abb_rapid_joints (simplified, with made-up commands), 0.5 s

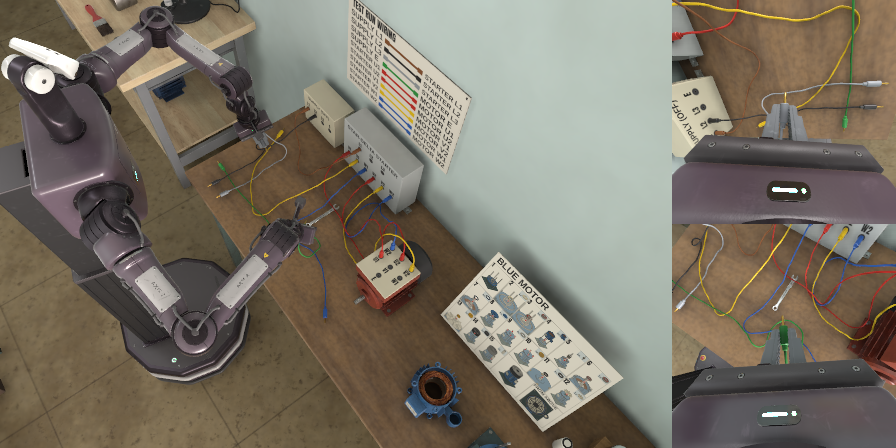R joints 39 65 -45 108 -59 -7 66, 511 -215 205, 35 44 -83, 78 -62 0, 11. L joints 86 40 -100 100 -72 -15 59, 509 156 174, 20 0 -98, -98 0 -20, 11. Torso joints 833. Base. Camera 332 -917 1520, 18 45 -87, 92 -38 0
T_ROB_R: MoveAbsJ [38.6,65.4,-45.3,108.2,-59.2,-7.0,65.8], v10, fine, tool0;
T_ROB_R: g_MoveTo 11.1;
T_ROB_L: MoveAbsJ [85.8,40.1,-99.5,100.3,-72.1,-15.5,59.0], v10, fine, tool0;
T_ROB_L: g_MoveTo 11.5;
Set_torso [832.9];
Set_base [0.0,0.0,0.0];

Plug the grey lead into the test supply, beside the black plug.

T_ROB_R: MoveAbsJ [38.6,65.4,-45.3,108.2,-59.3,-7.0,65.9], v10, fine, tool0;
T_ROB_R: g_MoveTo 0.5;
T_ROB_L: MoveAbsJ [83.0,39.8,-96.5,92.1,-68.0,-23.5,86.5], v150, fine, tool0;
T_ROB_L: g_MoveTo 0.5;
Set_base [0.1,0.0,0.0];
